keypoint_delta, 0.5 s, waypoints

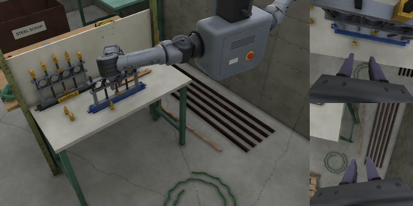R 428 885 1793, -22 97 13, 51 0 86, 27. L -291 1061 1375, -16 97 21, 80 0 60, 41. Base. Camera 1260, -3 66 75, 100 5 0

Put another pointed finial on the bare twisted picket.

R500500500 L454618499501499500501499501 B500500500
